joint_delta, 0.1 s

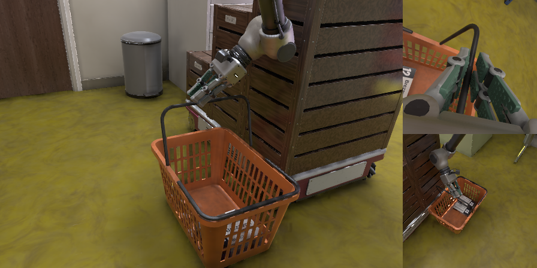R joints 70 102 108 27 -72 -4, 229 -482 421, -21 -68 -70, -96 1 28, 13. Camera 980 -853 742, -79 40 -47, 44 90 3

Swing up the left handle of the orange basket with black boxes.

R490487530433483592500
